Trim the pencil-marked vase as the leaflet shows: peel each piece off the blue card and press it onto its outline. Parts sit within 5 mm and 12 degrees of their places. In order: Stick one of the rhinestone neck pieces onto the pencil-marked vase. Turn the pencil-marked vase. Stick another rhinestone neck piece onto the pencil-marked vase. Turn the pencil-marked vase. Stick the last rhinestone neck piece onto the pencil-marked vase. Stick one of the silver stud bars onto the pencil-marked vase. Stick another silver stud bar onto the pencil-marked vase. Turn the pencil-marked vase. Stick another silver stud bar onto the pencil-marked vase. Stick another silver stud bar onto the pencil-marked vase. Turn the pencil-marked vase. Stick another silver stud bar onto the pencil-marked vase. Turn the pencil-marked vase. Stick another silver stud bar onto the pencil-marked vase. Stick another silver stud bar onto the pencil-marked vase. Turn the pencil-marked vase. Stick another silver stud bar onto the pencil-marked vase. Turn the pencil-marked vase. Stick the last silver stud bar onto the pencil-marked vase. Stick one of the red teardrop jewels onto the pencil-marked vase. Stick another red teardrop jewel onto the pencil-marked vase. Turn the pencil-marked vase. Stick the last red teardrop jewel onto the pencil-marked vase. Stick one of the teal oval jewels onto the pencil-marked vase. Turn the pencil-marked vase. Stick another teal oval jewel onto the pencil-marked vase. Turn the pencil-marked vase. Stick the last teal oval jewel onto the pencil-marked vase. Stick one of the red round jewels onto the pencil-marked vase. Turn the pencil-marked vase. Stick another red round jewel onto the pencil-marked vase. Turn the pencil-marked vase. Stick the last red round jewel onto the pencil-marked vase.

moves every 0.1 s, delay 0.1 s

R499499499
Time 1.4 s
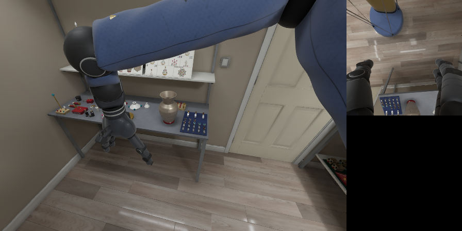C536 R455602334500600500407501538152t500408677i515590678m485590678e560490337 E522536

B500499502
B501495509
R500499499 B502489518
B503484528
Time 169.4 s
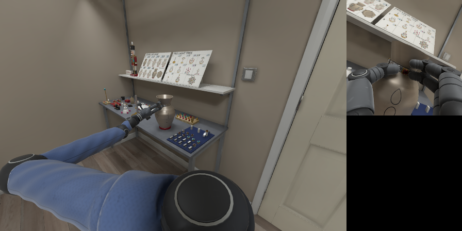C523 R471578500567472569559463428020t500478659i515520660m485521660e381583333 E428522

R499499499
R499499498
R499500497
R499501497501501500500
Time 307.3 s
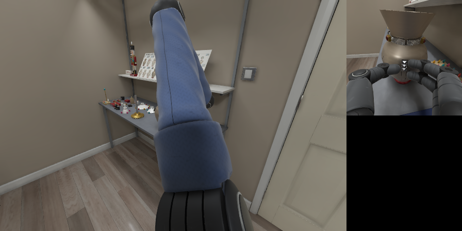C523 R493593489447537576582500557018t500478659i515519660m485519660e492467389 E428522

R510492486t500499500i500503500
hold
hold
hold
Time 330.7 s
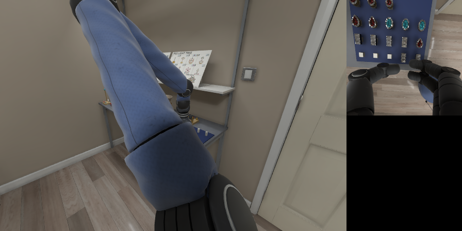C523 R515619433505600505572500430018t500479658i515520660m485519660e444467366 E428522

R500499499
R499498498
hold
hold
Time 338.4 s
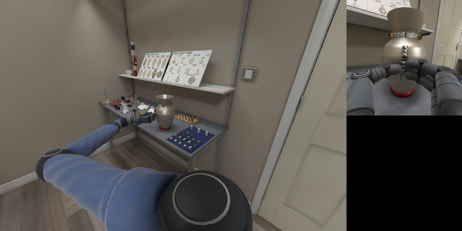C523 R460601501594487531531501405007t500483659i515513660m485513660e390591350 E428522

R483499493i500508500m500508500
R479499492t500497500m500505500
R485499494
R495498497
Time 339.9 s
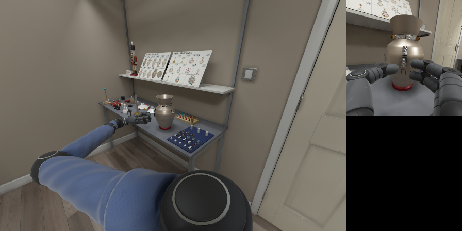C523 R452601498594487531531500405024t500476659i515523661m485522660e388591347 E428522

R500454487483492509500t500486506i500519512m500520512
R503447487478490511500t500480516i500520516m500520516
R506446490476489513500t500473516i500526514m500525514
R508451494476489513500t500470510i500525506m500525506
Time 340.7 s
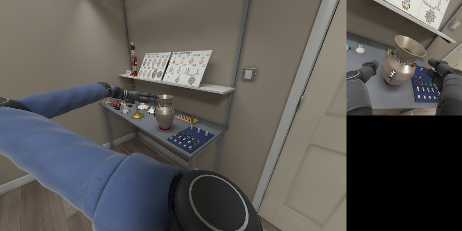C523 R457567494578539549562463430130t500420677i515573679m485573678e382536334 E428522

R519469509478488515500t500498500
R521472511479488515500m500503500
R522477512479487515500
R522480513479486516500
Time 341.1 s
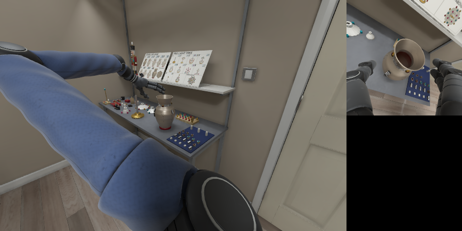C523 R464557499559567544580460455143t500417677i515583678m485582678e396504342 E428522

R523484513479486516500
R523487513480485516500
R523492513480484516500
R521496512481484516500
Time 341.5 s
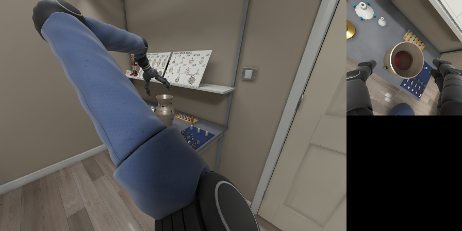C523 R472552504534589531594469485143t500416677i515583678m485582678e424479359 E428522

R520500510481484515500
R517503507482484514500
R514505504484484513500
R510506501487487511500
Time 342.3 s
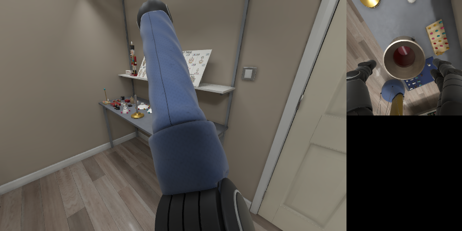C523 R480556507501600501596499527143t500416677i515583678m485582678e482469387 E428522

hold
hold
hold
R500500498
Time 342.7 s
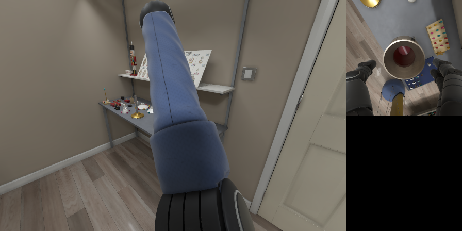C523 R480556508500600500596500526143t500416677i515583678m485582678e484469388 E428522

hold
hold
hold
R502512498
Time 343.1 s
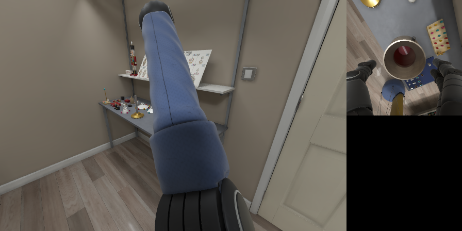C523 R480556508500600500596500526143t500416677i515583678m485582678e483469388 E428522

R502525498
R501527498
R500518498
R501508498
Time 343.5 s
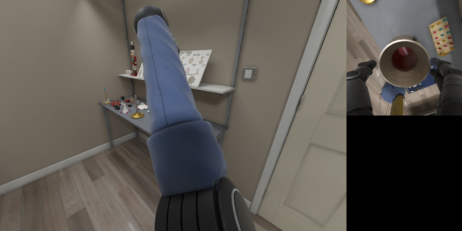C523 R480564508500600500596500526143t500416677i515583678m485582678e479472389 E428522

hold
hold
R501498498
hold
R501498498
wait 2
Rt500506500i500497500m500496500
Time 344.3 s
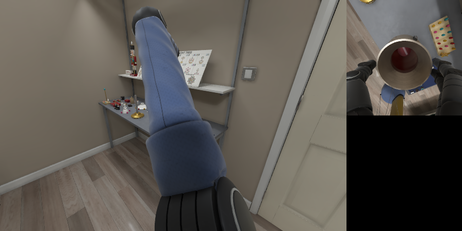C523 R480567507500600500596500526143t500416677i515583678m485582678e477473389 E428522

Rt500513500i500489500m500488500
Rt500512500i500489500m500488500
Ri500489500m500489500
Rt500494500i500502500m500501500
R501497498t500501502i500500501m500499501
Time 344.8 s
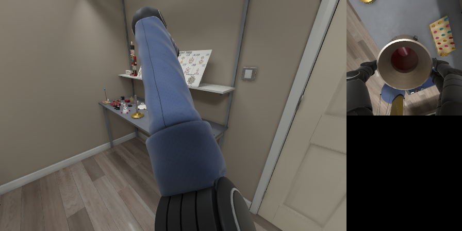C523 R480567507500600500596500526121t500427676i515571678m485570678e477473389 E428522

Rt500510503i500495502m500495502
Rt500514503i500490502m500490502
Rt500513502i500487501m500486501
Rt500515501
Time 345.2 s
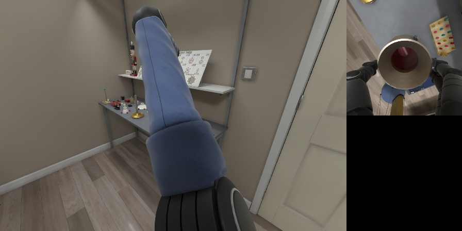C523 R480567507500600500596500526122t500426678i515572679m485570679e477473389 E428522

R501497499
R500496499i500490501m500489501
R500494498
R500493497
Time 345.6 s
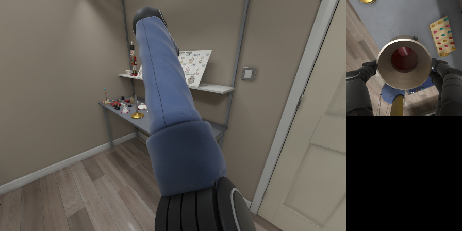C523 R480567507500600500596500526121t500426677i515570679m485569679e477473389 E428522

R499492497
R498492496500505500500
R498493496500512500500
R499494497500521500500
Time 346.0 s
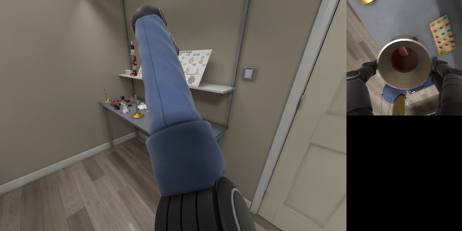C523 R480566507500600500597500524121t500426677i515570679m485569679e477472388 E428522

R500495498500529500500
R500492499501537500500
R501491499501542500500
R500492498501544500500
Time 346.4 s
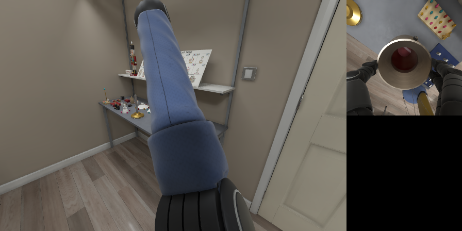C523 R479565506500600500597500476121t500426677i515570679m485569679e480468386 E428522

R501495498501545500500
R500495498500545500500
R501495498500544500500
R501495499501539500500
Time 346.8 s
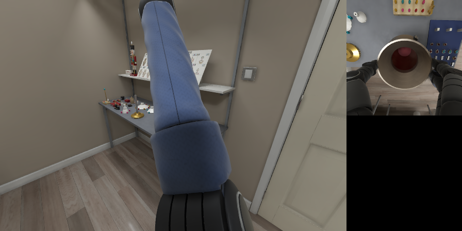C523 R479565506500600500568500427121t500426677i515570679m485569679e485464383 E428522

R501495498501533500500
R500494498501524500500
R500495498500516499500
R499497498500508499500
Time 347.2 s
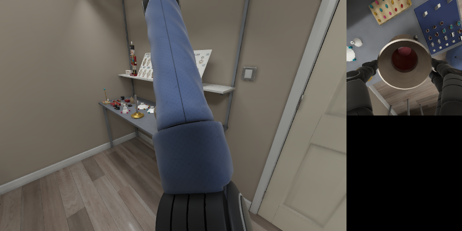C523 R479565506500600500523500403121t500426677i515570679m485569679e488461382 E428522

R498498497
R499497497
R500496497
R501497498
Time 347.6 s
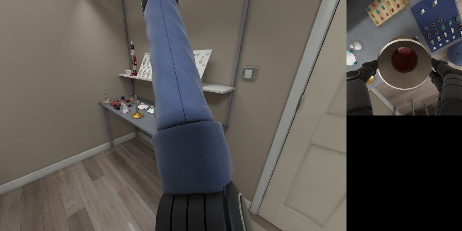C523 R479566506501600500518500402121t500426677i515570679m485569679e488461381 E428522

hold
R501497499
hold
R500496498
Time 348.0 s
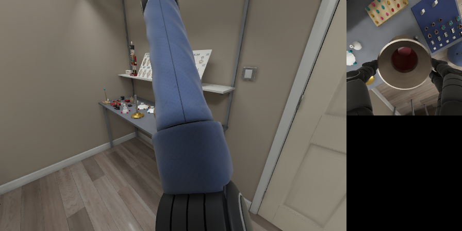C523 R479567506501600500518500402121t500426677i515570679m485569679e488461381 E428522

R500496498
hold
hold
R501499498500501501500t500508501i500495501m500494501
Rt500499500i500500501m500500501
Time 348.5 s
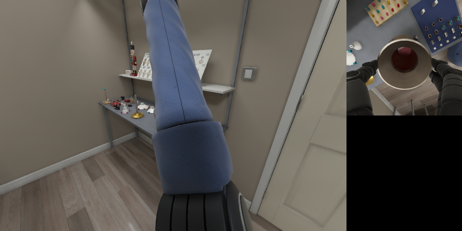C523 R479567506501600500519500402121t500426677i515570679m485569679e487461382 E428522

Rt500498500i500501500m500501500
R500498499t500498500i500502500m500502500
R500492499t500497500i500503500m500503500
R501485499t500494500i500508500m500509500
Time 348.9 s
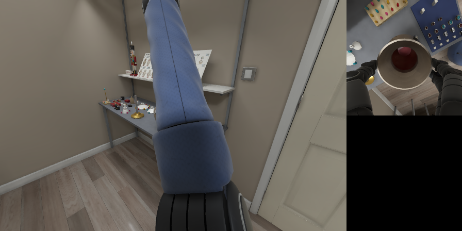C523 R479567506500600500518500402126t500423677i515572679m485571679e488461382 E428522

R501475499i500509499m500510499
R501471498t500498500i500507499m500508499
R501479498i500501499m500502499
hold
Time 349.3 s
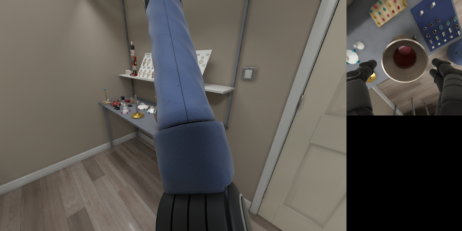C523 R479560506500600500518500402140t500417677i515581679m485580678e490459380 E428522

Rm500499500
hold
R502497496500499499500t500505499i500496500m500495500
R507492486502494499500t500511499i500488500m500488500
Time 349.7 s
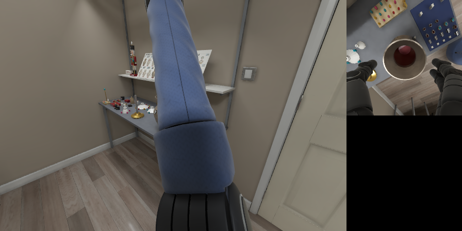C523 R479557506500600500518500402140t500418677i515580678m485581678e491459380 E428522

R512487473503488498500t500510500i500488500m500488500
R520482458505481497500t500508500i500488500m500488500
R525484447506477496500t500505500i500488500m500488500e469472452
R529492442506475496500t500505500i500488500m500488500e463477450
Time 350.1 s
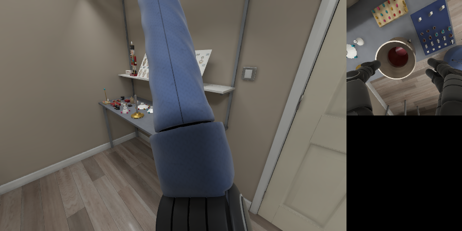C523 R484554497502600504533503406116t500429677i515567678m485568678e484451369 E428522

R530502442506475496500t500506500i500488500m500488500e458486456
R529516445504476496500t500508500i500488500m500488500e456496466
R527526448503479495500t500509500i500488496m500488496e459502476
R526536452502483496500t500509500i500488491m500488491e465508487
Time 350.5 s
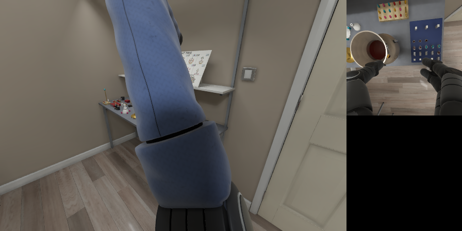C523 R495554474504599515565509424094t500436677i515553678m485553678e467443348 E428522

R524541456501487496500t500509500i500487484m500487484e471511496
R522547460499491497500t500509500i500488486m500488486
R520549463499494498500t500512494i500489492m500489492
R520552465498496498500t500512488i500490497m500489497e486517518
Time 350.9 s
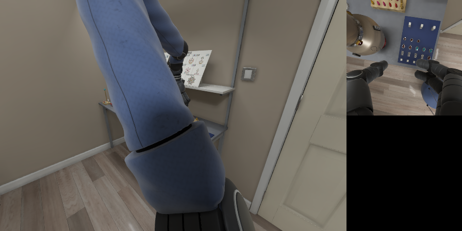C523 R505572456505598518579507439065t500448677i515535663m485535663e454446343 E428522

R519552466497499498500t500512484i500488499m500488499e490517522
R519552467496502499500t500512488i500495500m500495500e495518527
R519552468496504500500t500509493i500495500m500495500e498519531
R520552467495506501500t500507498i500497500m500497500e502520534
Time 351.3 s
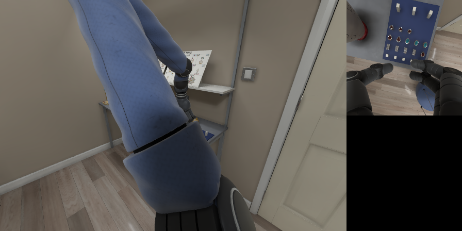C523 R513594442506599515581504441036t500465661i515523660m485523660e449452350 E428522

R519549467494508501500t500505500e506520534
R517540471495508501500t500505500i500498500e509516530
R513528477496507501500t500507500m500499500
R508514485
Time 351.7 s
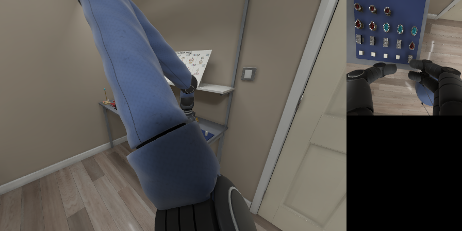C523 R520615429506600507575501433025t500473659i515520660m485520660e452459362 E428522

R503504494499502500500t500501500
Rt500501499i500498499m500498499
Rt500502500i500499500m500500501
Rt500502499i500499499m500499499
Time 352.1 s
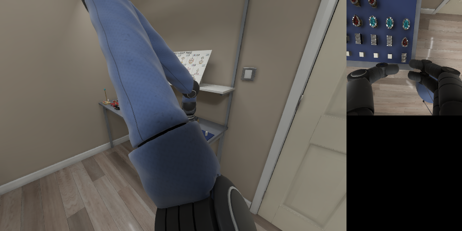C523 R522619426505600505572500430020t500477658i515519660m485519660e453460365 E428522

Rt500502500i500501500m500501500
R501498500
hold
R501499500
hold
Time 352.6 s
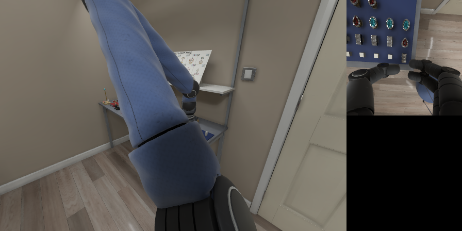C523 R522619426505600505572499430017t500479658i515519660m485519660e453461365 E428522

hold
hold
R504508502
R506518505
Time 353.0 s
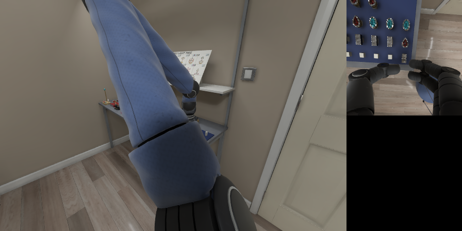C523 R522619426505600505572500430017t500479658i515519660m485520660e453461365 E428522

R506520505
R504514503e507510516
R502507500
R501503499
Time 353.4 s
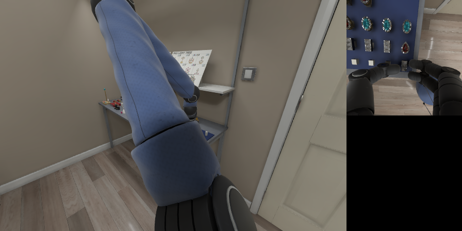C523 R524627428505600505572499430017t500479658i515519660m485520660e455465371 E428522

hold
hold
hold
Rt500504500i500496500m500496500
hold
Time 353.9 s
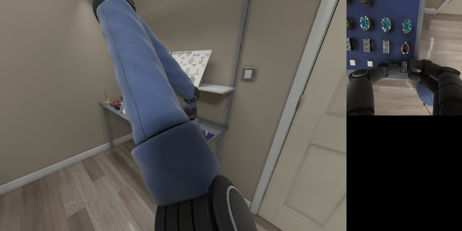C523 R524627429505600505572499430017t500480658i515519660m485520660e455466373 E428522

Rt500504500i500496500m500496500
Rt500503500i500496500m500496500
Rt500503500i500496500m500496500
Rt500498500i500496500m500496500
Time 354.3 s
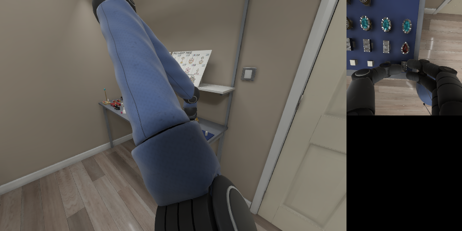C523 R524627429505600505572500430008t500484658i515514660m485514660e455466373 E428522

Rt500499500i500500501m500501500
Rt500502499i500499499m500499499
Rt500505498i500497498m500497498
Rt500506497i500496497m500496498
hold
Rt500506497i500495498m500495498
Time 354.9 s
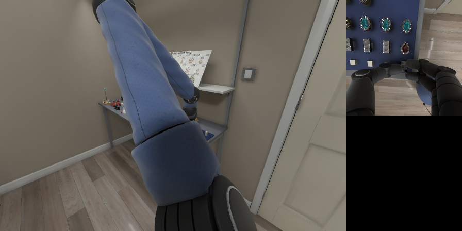C523 R524627429505600505572499430007t500484658i515513660m485514660e455466373 E428522

R500497498
R500494498
R499488496
R496480494
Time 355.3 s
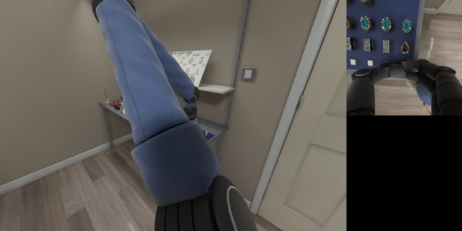C523 R524627428505600505572500430007t500484659i515513660m485513660e455465372 E428522

R490475499502500496500
R482475512507501488500e449508469
R471478523511501481500e423524460
R462481528513500477500e411539453
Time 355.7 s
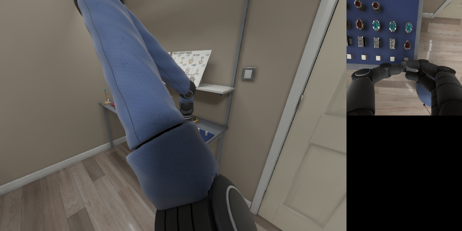C523 R520618430512599509571497430007t500484659i515513660m485513660e444464362 E428522

R456484530514499476500e409552450
R453487530516499477500e414562449
R450490530517498478500e421570449
R448493530518497479500e430577451
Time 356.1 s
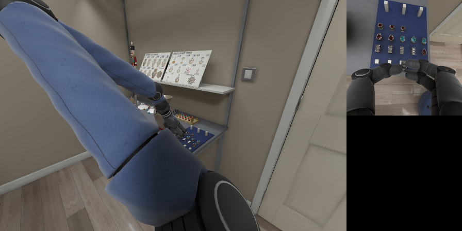C523 R505611443543586527569488429007t500484659i515513660m485513660e409482341 E428522

R449495531519497479500e439582455
R451495531519497480500e449585461
R453496532520497481500e458587466
R456497532521496481500e467589473
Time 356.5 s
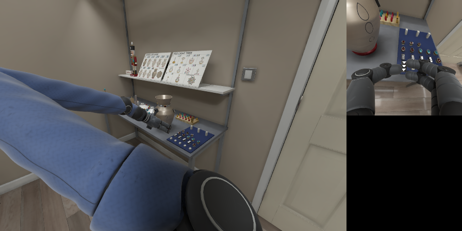C522 R484608457563561548568486428007t500484659i515513660m485513660e385512322 E428522

R460497532522496482500
R465495532522497482500
R469495532523497483500
R473495533523497484500e498590505
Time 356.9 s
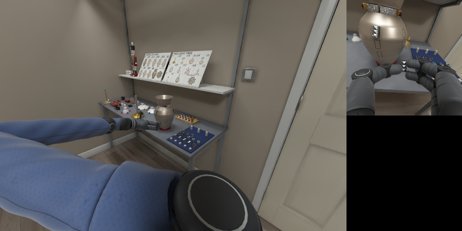C522 R468605471572527563568490427007t500484659i515513660m485513660e374546313 E428522

R480494530522497486500e505581513
R487493525518498488500e509568517
R493494516513499492500
R498495507507499496500
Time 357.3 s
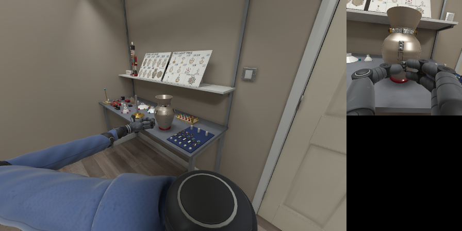C523 R459603482573497568568498427007t500484659i515513660m485513660e375576316 E428522

hold
hold
hold
hold
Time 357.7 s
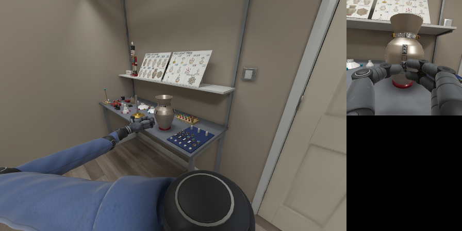C523 R457602485572488568569500428007t500484659i515513660m485513660e376582317 E428522

R508495507501500499500
R515493513501501499500
R517494514
R512496510
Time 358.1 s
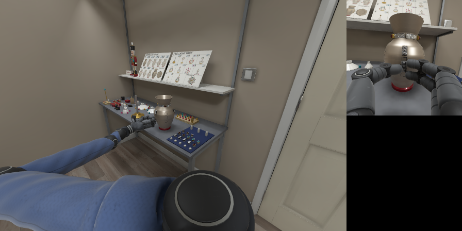C522 R460601488572486568568500427007t500484659i515513660m485513660e377584321 E428522

R508496506
R507497504
R504498502
hold
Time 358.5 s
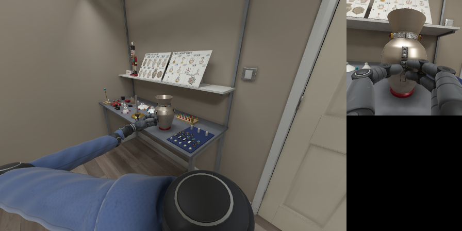C523 R464601491572486568568500427007t500484659i515513660m485513660e378584325 E428522

hold
hold
R501498499
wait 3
Rt500504498i500497499m500497499
R502498500501500501500t500501500i500499500m500499500
Rt500499500i500501500m500501500
R502498499500500500500t500497500i500503500m500503500
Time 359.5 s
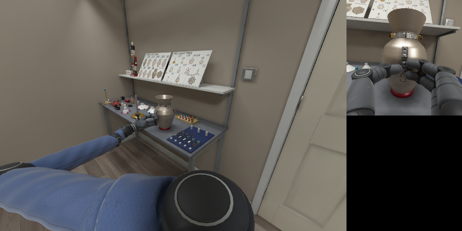C523 R464601492572486568568501427007t500484659i515513660m485513660e378584325 E428522

R499498496t500495500i500505500m500504500
R494498493t500493501i500507500m500507500
R487499487t500494500i500507500m500507500
R484500484
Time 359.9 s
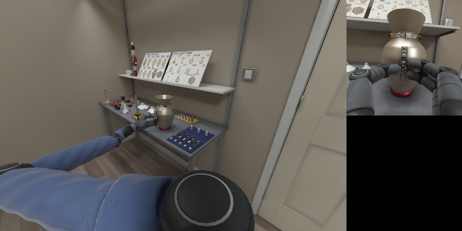C523 R463601490572486568568500427016t500479659i515518660m485518660e378584323 E428522

R488499488
hold
R501498499
hold
